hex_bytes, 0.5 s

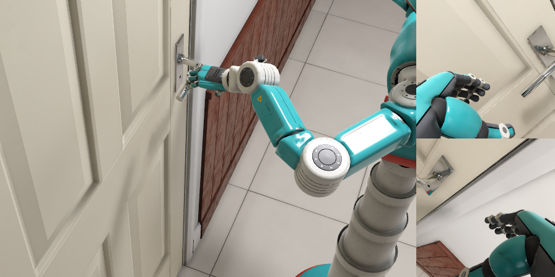R 155 866 1203, 0 100 0, -93 0 37, 63, tips 10 -8 81, 14 69 82, 3 70 83, -8 70 80, -19 69 68. L 38 920 956, -17 93 33, 88 30 -37, 45, tips 10 -4 83, 14 -59 83, 3 -59 83, -8 -59 80, -18 -60 72. Camera 2031, 3 75 66, 100 -4 0

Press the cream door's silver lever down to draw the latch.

6CF80980480080080000080080080080080080080080080080080080080080080094F669CB3A0E9A18694F57F58367F280A8167F18008097F9800800800800800800
